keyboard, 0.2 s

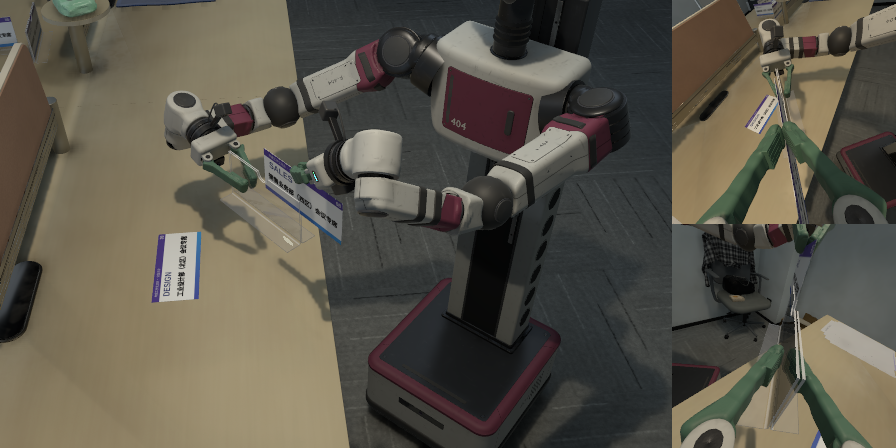R -165 840 1091, 64 28 -71, -74 0 -67, 4. L -54 729 972, -54 60 59, 73 -1 68, 0. Camera 1043, 0 65 76, 100 0 0

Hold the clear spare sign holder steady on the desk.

R> x4 L> a16 f5 w17 j1
